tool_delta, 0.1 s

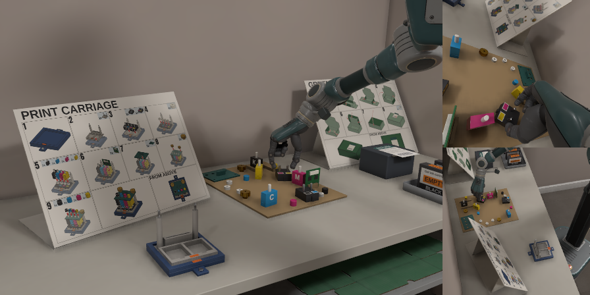R 186 396 1279, -1 100 0, -100 -1 -4, 24, tips 15 20 124, 15 74 125, 7 43 74, -10 40 66, -21 39 59. Base. Camera 445, 0 26 97, 100 -1 0

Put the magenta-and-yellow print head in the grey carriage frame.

R499499501500500500499t500499500i500500500m500500500r500500500l500500500 B500500500
